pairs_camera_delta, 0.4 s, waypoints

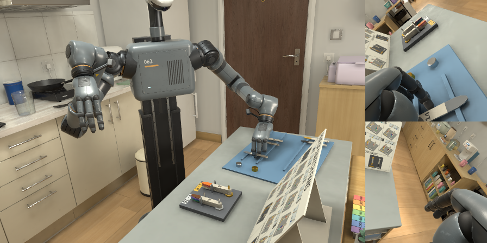R -262 -4 858, 8 94 35, 28 31 -91, 96, tips 17 -13 122, 29 106 123, 6 107 125, -18 107 121. L 327 138 1220, 8 94 34, 46 -34 82, 9, tips 17 -28 124, 25 -64 124, 6 -43 74, -13 -40 67. Base. Camera 596, -7 -94 -34

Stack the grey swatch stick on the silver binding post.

R: position x=+0 y=+0 z=+0 thumb thumb_x=+0 thumb_y=+0 thumb_z=+0 | L: position x=+0 y=-1 z=-1 rotation rx=-0.1 ry=+0.0 rz=+0.0 grip=-9 thumb thumb_x=+0 thumb_y=-7 thumb_z=+0 index index_x=+0 index_y=+6 index_z=+0 middle middle_x=+0 middle_y=+0 middle_z=+0 ring ring_x=+0 ring_y=+0 ring_z=+0 | base forward=+0 left=+0 turn_left=+0.0
